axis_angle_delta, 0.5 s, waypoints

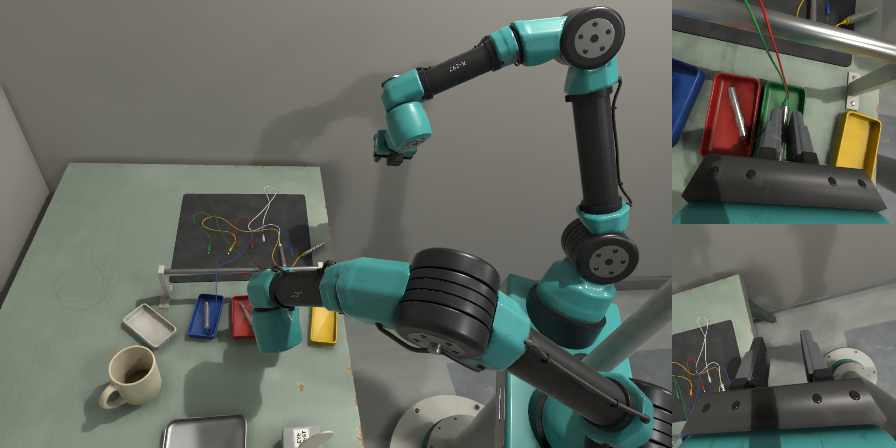R 555 -303 237, 20 -54 -82, -94 -34 -1, 40. L 690 115 44, 27 -63 -73, -91 -41 1, 10. Camera 496 637 896, 12 -70 -71, -95 -28 12

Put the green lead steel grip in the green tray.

right position: 0.0 0.0 0.0; rotation: -0.95 -0.07 -0.29 0.8
left position: 0.3 -0.4 -1.8; rotation: -0.10 -0.98 0.18 0.1; gripper: 2.0
